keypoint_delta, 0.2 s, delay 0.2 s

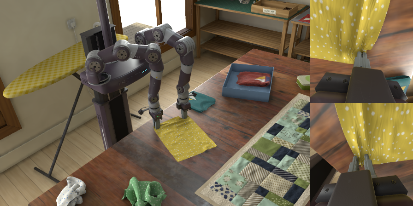R -91 1201 1508, 0 100 0, 41 0 -91, 19. L 87 1200 1586, 0 100 0, -42 0 91, 3. Base. Camera 1214, -5 56 83, 100 9 0

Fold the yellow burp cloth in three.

R502502495504500493498499508 L500502500498500504502500496 B500500500
